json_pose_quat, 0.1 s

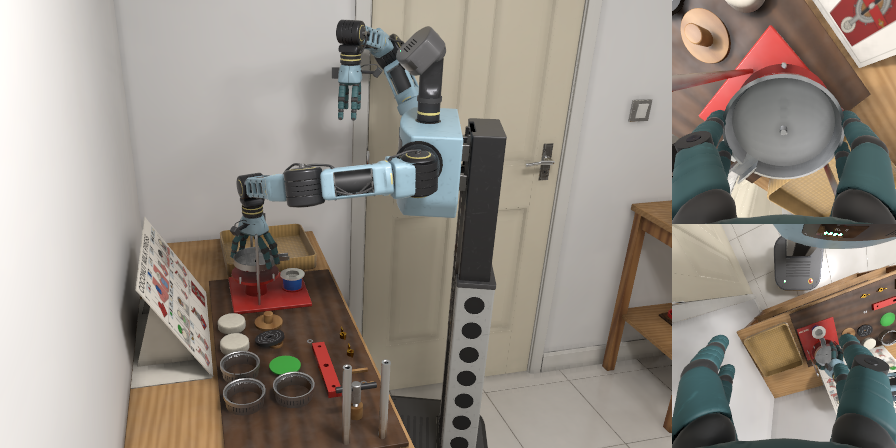R 281 -132 526, 0 0 -100, 0 100 0, 112, tips 19 -66 131, 19 66 131, -19 66 131, -19 -66 131. L 527 88 135, 0 0 -100, 91 -42 0, 112, tips 19 66 131, 19 -66 130, -19 -66 130, -19 65 131. Base. Camera 87 1698 967, 11 -91 -40, -99 -13 1
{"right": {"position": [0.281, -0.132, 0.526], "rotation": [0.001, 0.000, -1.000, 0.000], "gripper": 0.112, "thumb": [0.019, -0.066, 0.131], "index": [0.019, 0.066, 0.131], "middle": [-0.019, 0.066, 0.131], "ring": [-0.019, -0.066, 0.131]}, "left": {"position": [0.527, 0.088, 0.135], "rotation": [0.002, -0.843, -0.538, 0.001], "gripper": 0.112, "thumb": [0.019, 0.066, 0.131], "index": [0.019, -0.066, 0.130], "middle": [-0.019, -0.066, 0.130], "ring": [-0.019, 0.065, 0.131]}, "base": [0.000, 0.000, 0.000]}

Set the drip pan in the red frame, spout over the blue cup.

{"right": {"position": [0.281, -0.131, 0.526]}, "left": {"position": [0.527, 0.088, 0.131], "rotation": [0.000, -0.843, -0.538, 0.000], "gripper": 0.101, "thumb": [0.019, 0.048, 0.135], "index": [0.020, -0.037, 0.136], "middle": [-0.018, -0.038, 0.136], "ring": [-0.018, 0.038, 0.137]}}
